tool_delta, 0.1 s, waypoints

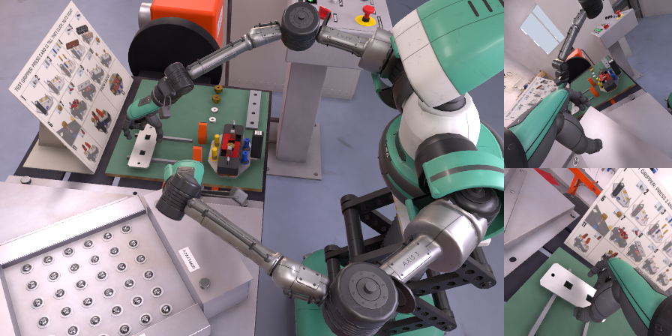R -232 894 936, 0 100 0, -100 0 6, 45, tips 15 6 124, 15 87 125, 6 44 74, -10 40 66, -22 40 59. L -67 772 637, -1 98 21, 2 21 -98, 67, tips 15 -6 125, 24 -88 126, 6 -88 125, -10 -40 66, -21 -39 59. Base. Camera 951, 5 73 68, 100 -7 0

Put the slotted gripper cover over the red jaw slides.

R499501515499500500499t500500500i500500500m500500499r500500500l501500500 L500500500499501500499t500500500i500500500m500500500r500500500l500500499 B500500500
